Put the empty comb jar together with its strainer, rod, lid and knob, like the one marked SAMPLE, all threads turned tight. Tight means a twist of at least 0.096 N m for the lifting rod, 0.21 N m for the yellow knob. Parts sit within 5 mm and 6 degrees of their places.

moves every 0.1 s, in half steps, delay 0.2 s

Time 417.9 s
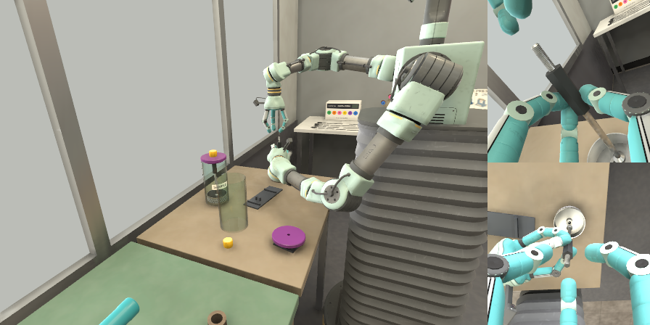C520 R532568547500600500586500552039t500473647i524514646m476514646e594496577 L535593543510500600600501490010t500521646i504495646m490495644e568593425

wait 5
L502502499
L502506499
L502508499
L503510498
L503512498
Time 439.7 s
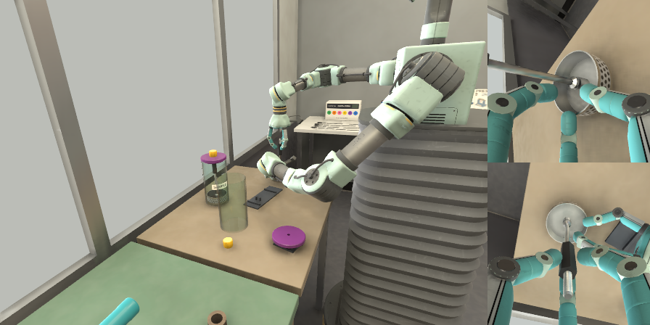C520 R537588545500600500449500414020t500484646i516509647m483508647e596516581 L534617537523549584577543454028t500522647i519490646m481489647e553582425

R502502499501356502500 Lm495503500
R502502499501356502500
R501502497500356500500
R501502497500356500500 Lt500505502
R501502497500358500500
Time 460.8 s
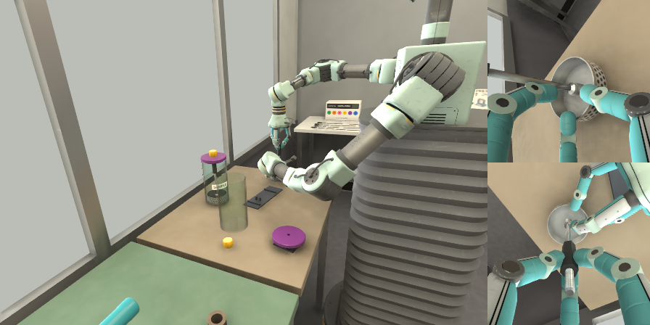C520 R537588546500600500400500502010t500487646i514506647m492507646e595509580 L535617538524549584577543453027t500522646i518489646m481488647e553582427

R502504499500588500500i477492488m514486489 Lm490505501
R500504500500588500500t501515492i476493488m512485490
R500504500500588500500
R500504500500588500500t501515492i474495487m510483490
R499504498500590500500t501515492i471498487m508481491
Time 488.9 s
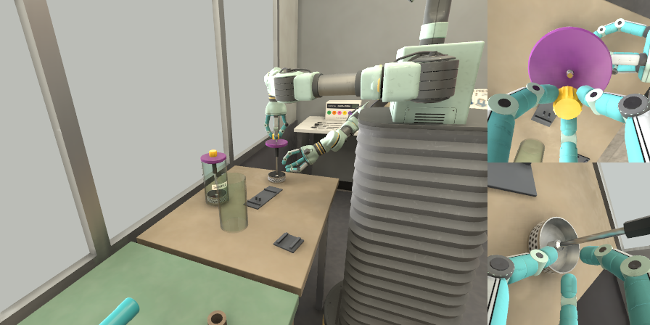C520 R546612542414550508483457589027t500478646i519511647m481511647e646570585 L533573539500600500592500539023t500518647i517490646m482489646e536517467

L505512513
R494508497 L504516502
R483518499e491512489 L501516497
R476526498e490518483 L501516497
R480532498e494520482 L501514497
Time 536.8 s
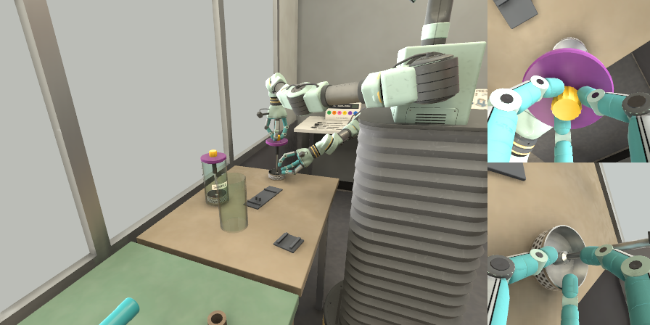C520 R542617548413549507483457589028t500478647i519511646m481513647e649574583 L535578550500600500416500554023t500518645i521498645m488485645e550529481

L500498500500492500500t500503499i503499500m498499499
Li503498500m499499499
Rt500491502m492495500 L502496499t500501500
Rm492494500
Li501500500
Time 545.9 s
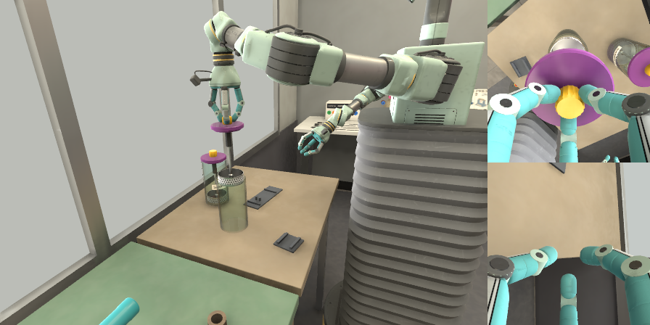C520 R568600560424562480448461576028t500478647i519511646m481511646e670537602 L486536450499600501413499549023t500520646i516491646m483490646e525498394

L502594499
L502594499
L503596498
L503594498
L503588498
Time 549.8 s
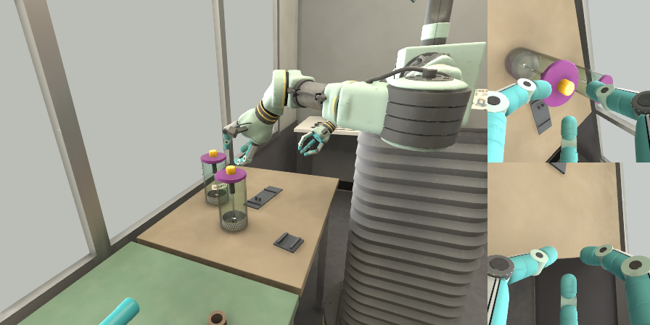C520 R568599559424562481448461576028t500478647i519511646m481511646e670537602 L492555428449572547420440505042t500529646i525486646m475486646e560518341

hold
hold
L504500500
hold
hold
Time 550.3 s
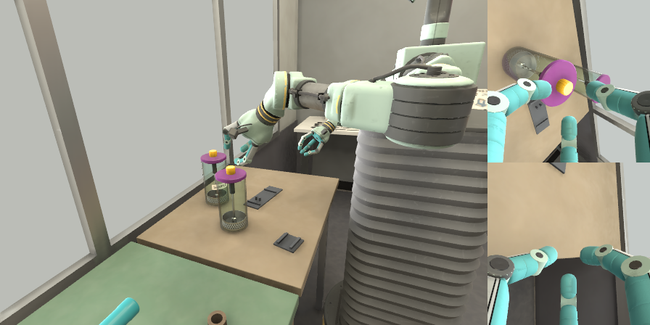C520 R568600559424562480448461576028t500478647i519511646m481511646e670537602 L492555428448571548420439504042t500529646i525486646m475486646e561517341

hold
hold
hold
hold
hold
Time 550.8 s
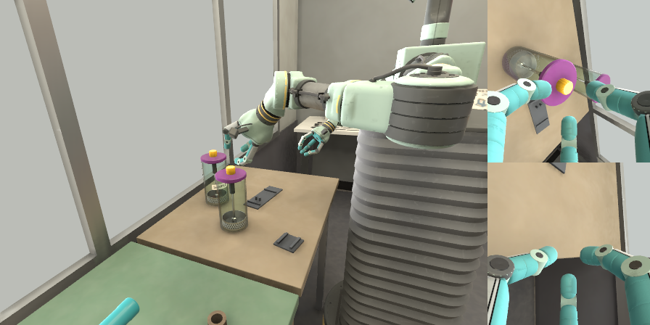C520 R568600559424562481448461576028t500478647i519511646m481511646e670537602 L492555428449571548420440504042t500529646i525486646m475486646e561517341

hold
hold
hold
hold
hold
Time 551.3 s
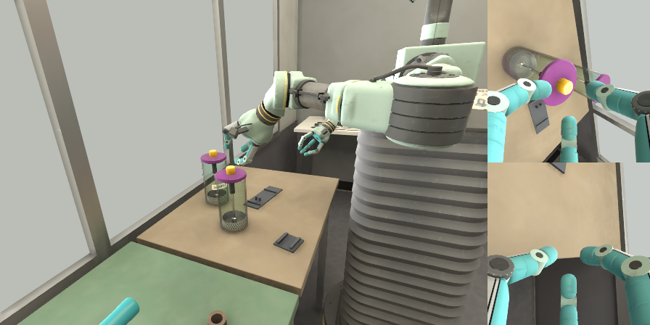C520 R568600559424562481448461576028t500478647i519511646m481511646e670537602 L492555428449571548420440504042t500529646i525486646m475486646e561517341

done
